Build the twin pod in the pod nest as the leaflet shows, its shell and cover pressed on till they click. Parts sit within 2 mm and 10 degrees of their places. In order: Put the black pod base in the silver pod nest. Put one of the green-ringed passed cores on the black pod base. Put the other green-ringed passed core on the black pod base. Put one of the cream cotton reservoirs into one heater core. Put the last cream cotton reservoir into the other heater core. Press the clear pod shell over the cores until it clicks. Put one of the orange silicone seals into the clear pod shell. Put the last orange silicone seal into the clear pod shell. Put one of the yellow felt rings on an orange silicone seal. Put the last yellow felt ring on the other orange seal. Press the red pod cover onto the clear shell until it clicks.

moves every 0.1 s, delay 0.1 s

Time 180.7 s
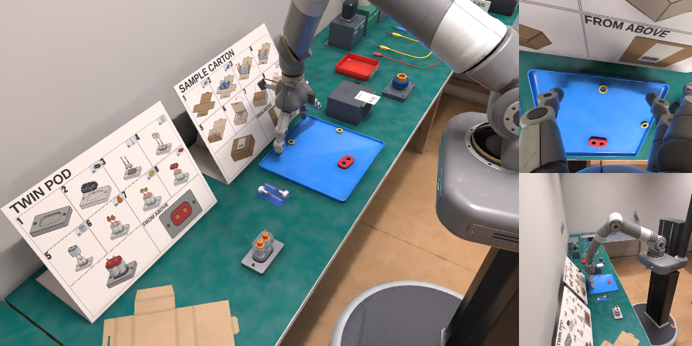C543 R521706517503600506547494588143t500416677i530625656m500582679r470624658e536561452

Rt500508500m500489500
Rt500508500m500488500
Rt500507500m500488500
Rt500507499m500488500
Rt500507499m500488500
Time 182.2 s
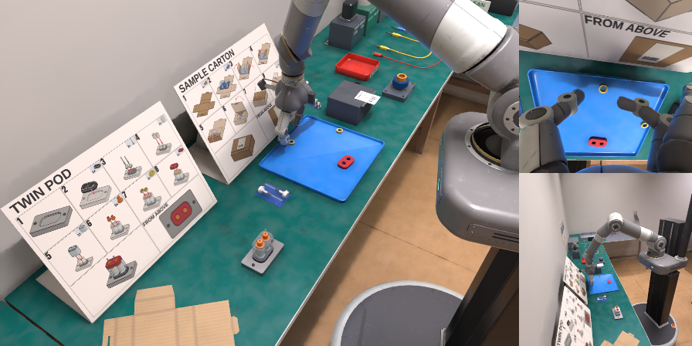C543 R521706517503600506547494588051t500454672i530625656m500527660r470624658e536561452

Rt500512488
Rt500509493
Rt500507498
Rt500505500
Rt500505501
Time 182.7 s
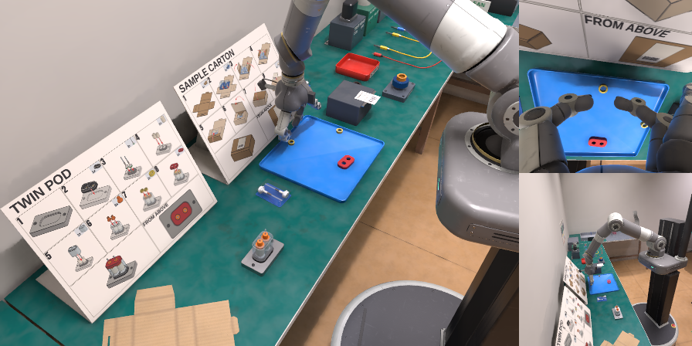C543 R521706517503600506547494588031t500470657i530625656m500524660r470624658e536561452

hold
hold
Rt500501500
R500501500
R500502500
R500503500
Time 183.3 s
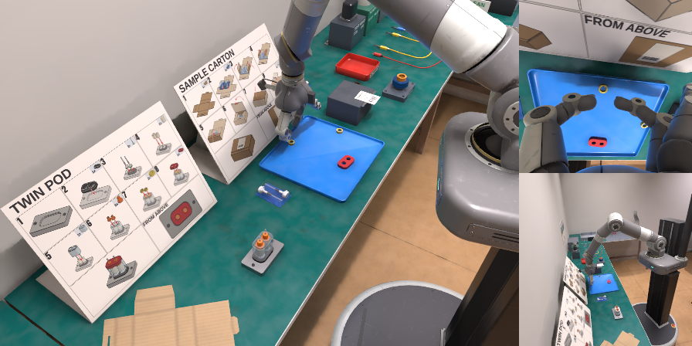C543 R521706517503600506547494588027t500474658i530625656m500524660r470624658e536561452

R500503499
R501503499
R501503500
R500503500
R500503500
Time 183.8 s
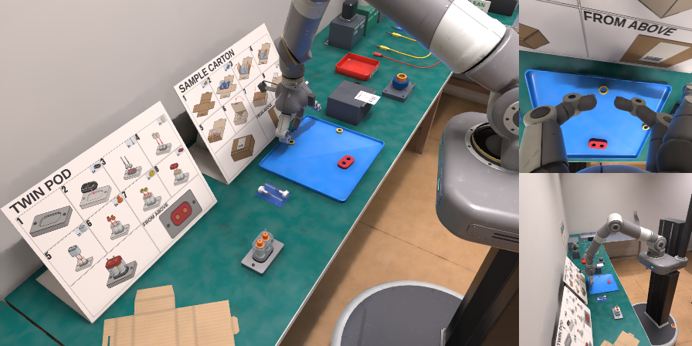C543 R521708517503600506547494588027t500474658i530625656m500524660r470624658e536562453

hold
R501502500
hold
R500501500
hold
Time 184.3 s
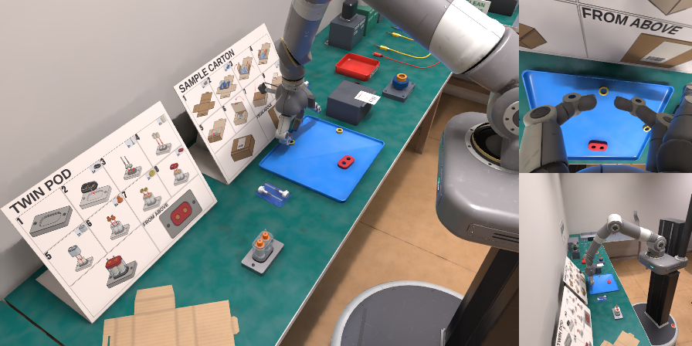C543 R521709517503600506547494588027t500474658i530625656m500524660r470624658e536563453

hold
R500505500
R500511499
R500514500
R500513500
R500511499499501501500
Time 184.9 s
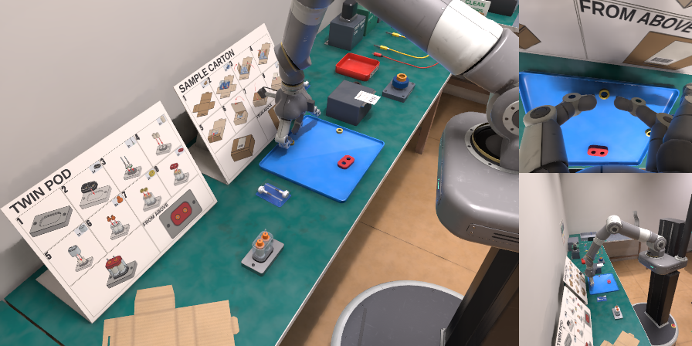C543 R521714517503600506547494588027t500474658i530625656m500524660r470624658e534567455

R500507500
R500503501500500500500
hold
hold
R501500500
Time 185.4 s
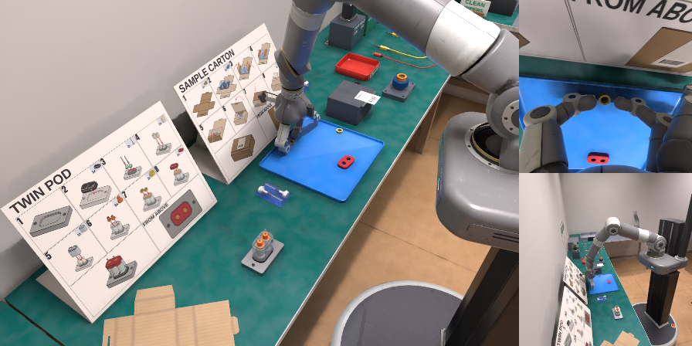C543 R521716517503600505548494588027t500474658i530625656m500524660r470624658e534568456

hold
hold
Rt500505500m500495500
hold
Rm500495500
Rt500504500m500495500
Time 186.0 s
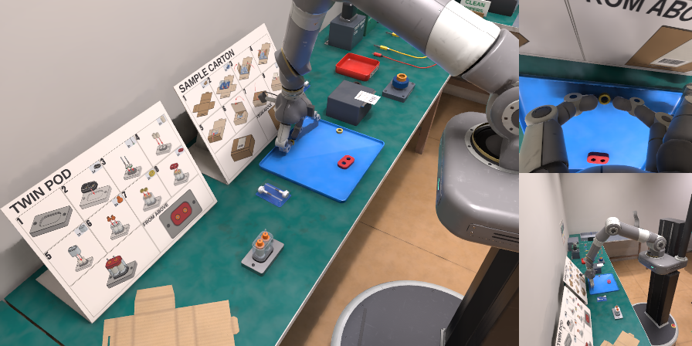C543 R521716517503600505548494588021t500477658i530625656m500521660r470624658e534568456

Rm500495500
Rt500503500m500495500
Rt500504499m500499500
Rt500501498i500498502m500498498r500499500
Ri500493506m500497498r500497502
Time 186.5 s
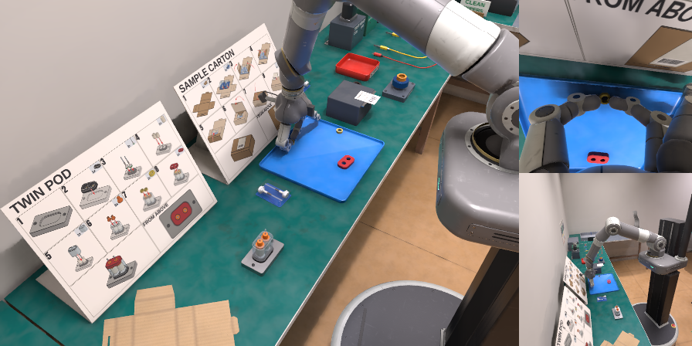C543 R521716517503600505548494588013t500480659i530625656m500516661r470624658e534568456

Rt500501499i500493506m500495498r500496503
Ri500492506m500496499r500498501
Ri500493505r500501499
Ri500494505
R500498500
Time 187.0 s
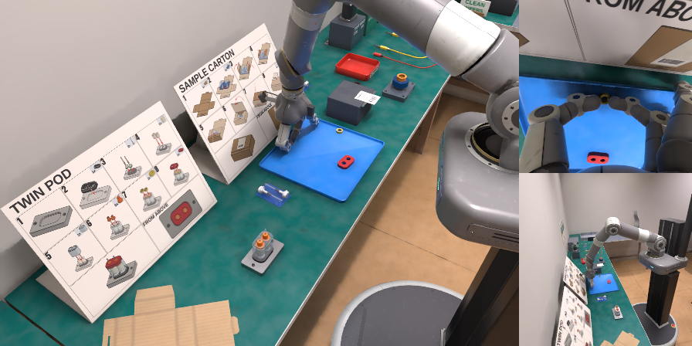C543 R521716517503600505548494588012t500480658i530614665m500515660r470613667e534568456

R500495500i500496502r500504497
R500493500t500502499i500500499
R500489499i500501499r500503497
R499484498500499500500i500500501
R498479492500497500500
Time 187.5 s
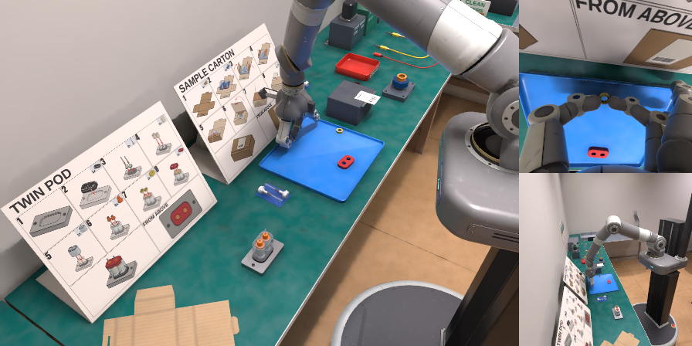C543 R521711517502600505547494588011t500480658i530613666m500514660r470613667e536564454

R497477483499493500500i500498501
R494477475498489501500i500504497
R492479467497487502500
R491482462497485502500
R491485460497484501500
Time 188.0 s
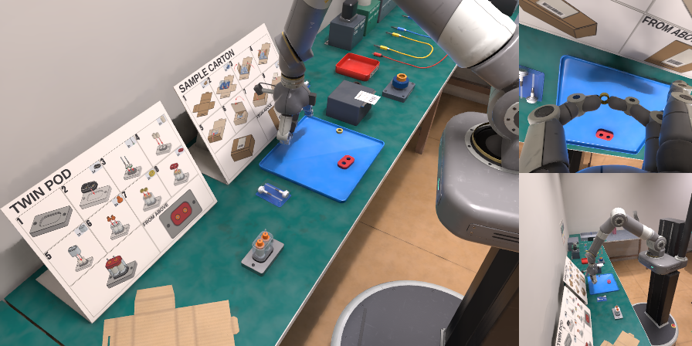C543 R517699501499600502527498596011t500480658i530615665m500514660r470611668e541550446

R491487459497483502500
R490489459497483502500
R491490460497483502500
R491491459497484503500
R490492458497484503500
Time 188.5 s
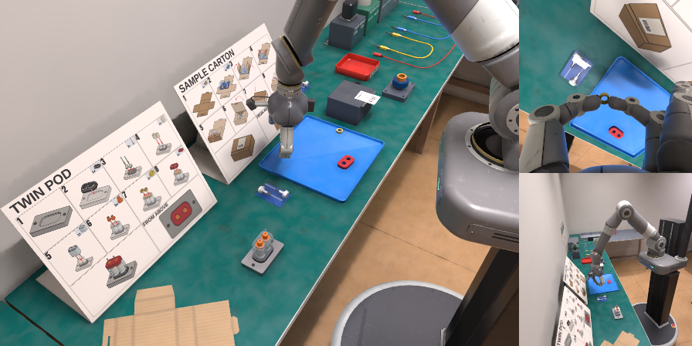C543 R512694481495600497498503600011t500480658i530616664m500514660r470611668e546542440

R491492459498483503500
R490493459498483503500
R491494459498483504500
R491496458498483504500
R490496459498484504500
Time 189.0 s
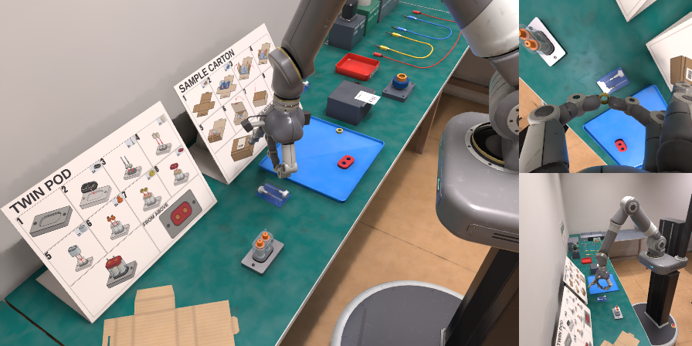C543 R507690455490599491462504593011t500480658i530616664m500514660r470611668e552534434

R490496459498484504500
R491497458499483504500
R491498459499483505500
R490499458499484505500
R491500459499484505500
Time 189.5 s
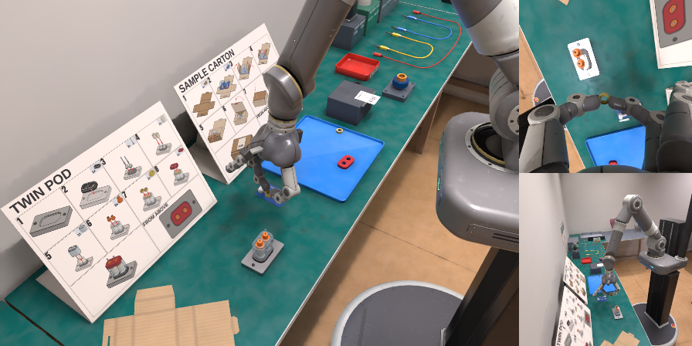C543 R502688434486598487437501578011t500480658i530616664m500514660r470611668e554532431

R491501460499484505500
R492504464499485505500
R493507468500487504500
R495512476500491503500
R497518487499495502500
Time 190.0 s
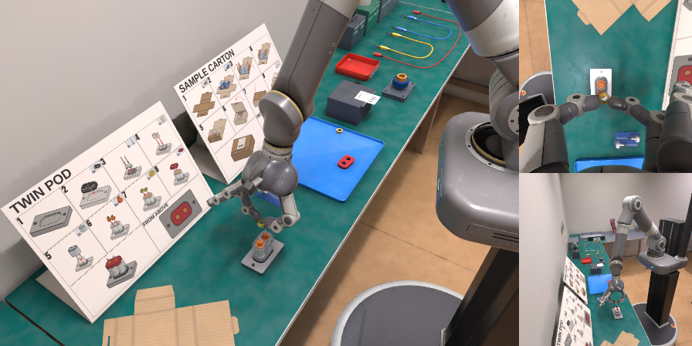C543 R497692413482597482417495556011t500480658i530616664m500514660r470611668e550535430

R499518496
R500514500
R500509500
hold
hold
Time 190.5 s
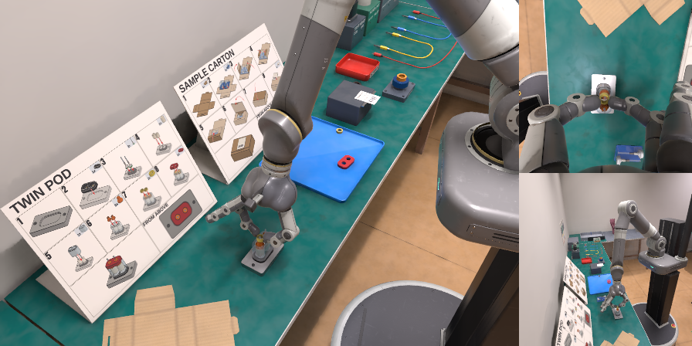C543 R497698411482596481417495555011t500480658i530616664m500514660r470611668e545540434

hold
hold
R500501501
R500503502501499501500
hold
R500502500500500500500
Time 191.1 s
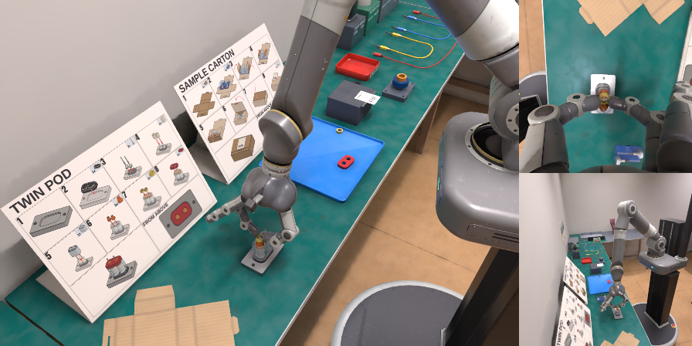C543 R496699412481596481416494554011t500480658i530616664m500514660r470611668e545540435

hold
R500501500t500502500m500496498
R500501499
hold
R499501499502500499500
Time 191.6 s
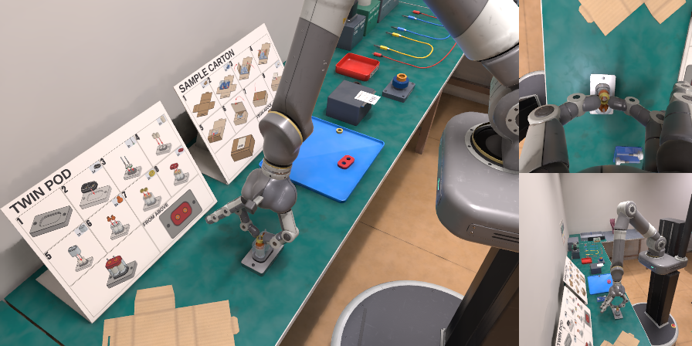C543 R496700412481596481416494554011t500480658i530616664m500514660r470611668e544541435

R499501499503500497500
R500501498505500496500
R499501499507501496500
R499501498509501495500
R499501498510500494500
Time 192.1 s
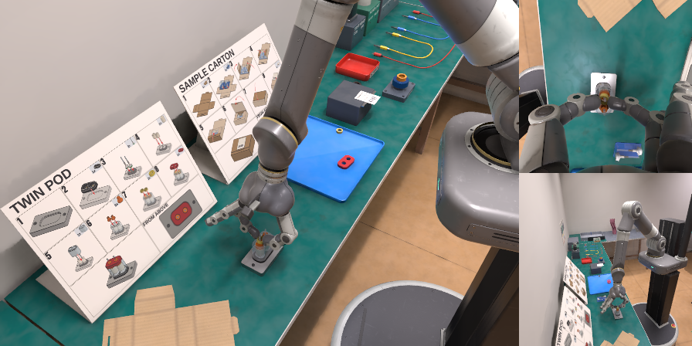C543 R496700411486598488416495555010t500480659i530616664m500513659r470611668e542540421

R499502498509500494500
R499502499508501495500
R499502500506501497500
R499502500
hold
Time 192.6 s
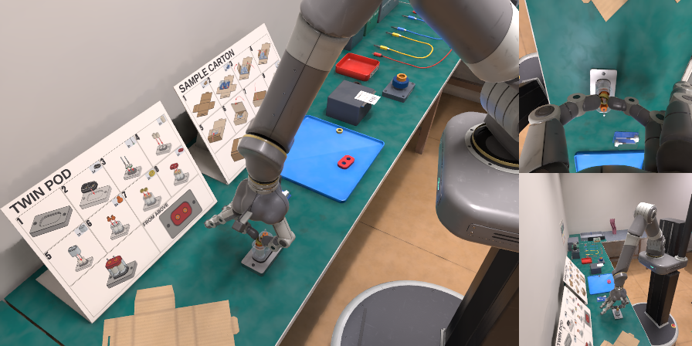C543 R496700411495600503417494555010t500480659i530616664m500513659r470611668e540542397

hold
hold
Rt500503498m500498500
R501501500
hold
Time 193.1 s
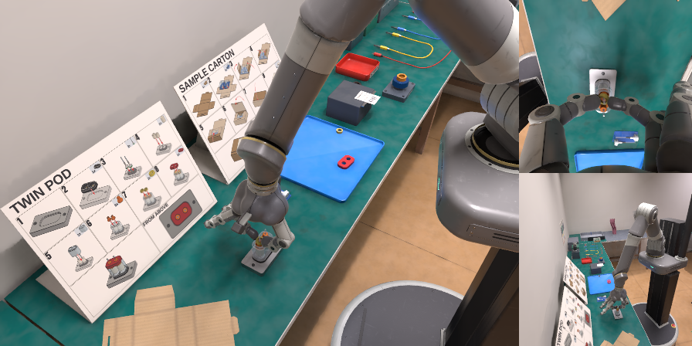C543 R496701411495600503416494555011t500480659i530616664m500513659r470611668e540542397

hold
R500500500
R500495500
R500488500
R500479502
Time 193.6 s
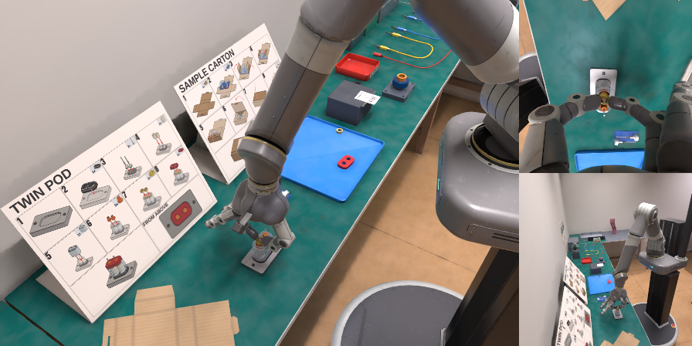C543 R496700411495600503417494555011t500480659i530616664m500514660r470611668e541542396

R501475506500502500500
R504480517500507500500
R507488530500512499500
R509494538499515499500
R509497541499516499500
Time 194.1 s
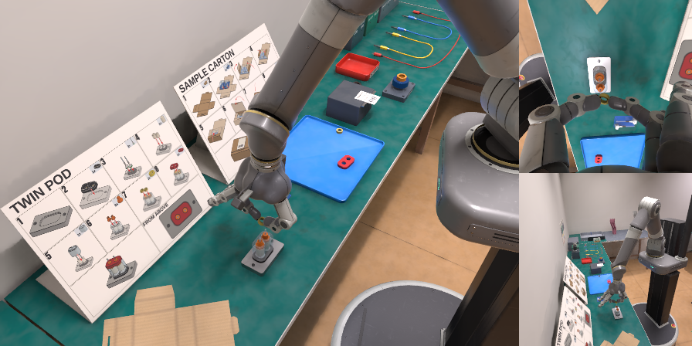C543 R498689421495600503424494565011t500480659i530616664m500515660r470611668e548535401

R510499541500516499500
R509500541500517500500
R509502541500517500500
R510503541500516500500
R510503541500516500500
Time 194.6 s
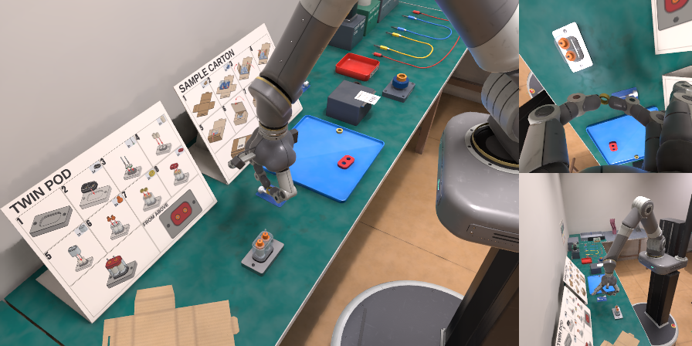C543 R503689441497600503447496584012t500480659i530616664m500515661r470611668e546535409

R509503541501516500500
R509504541501516499500
R510505540500516500500
R509506540500517500500
R510507541501517500500
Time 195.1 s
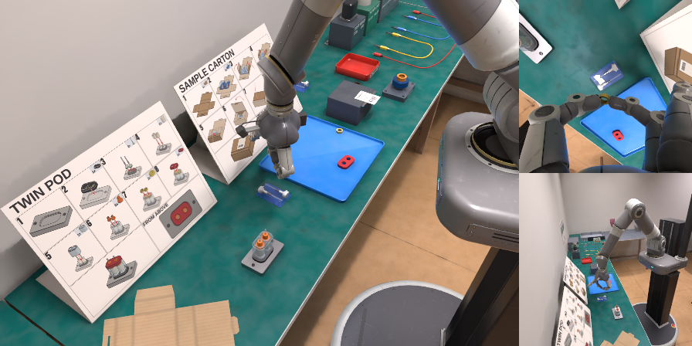C543 R508691464499600504475496597012t500480659i530616664m500515661r470611668e543539420

R509507541501516500500
R510508541501516500500
R510509541501516500500
R509510540501516500500
R509512540501516500500
